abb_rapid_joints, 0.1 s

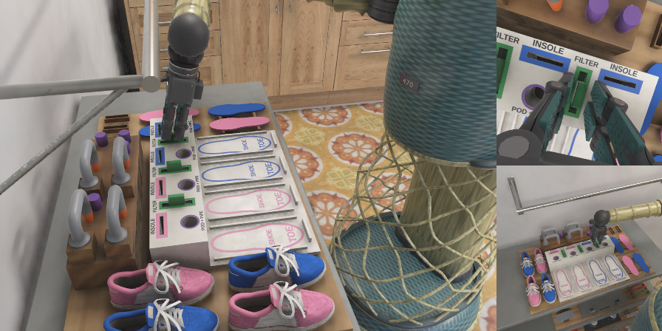R joints 94 52 88 116 -102 -88 83, 713 -211 129, 23 -8 -97, -32 -95 0, 25. Torso joints 565. Base. Camera 971 645 721, -37 -69 -63, -88 47 0
MoveAbsJ [93.9,52.0,87.7,116.3,-101.6,-88.2,83.3], vmax, fine, tool0;
g_MoveTo 25.1;
Set_torso [565.4];
Set_base [0.0,0.0,0.0];

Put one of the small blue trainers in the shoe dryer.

MoveAbsJ [95.4,50.1,88.5,115.5,-99.3,-89.7,84.1], vmax, fine, tool0;
Set_torso [566.5];
Set_base [-0.1,0.0,0.0];
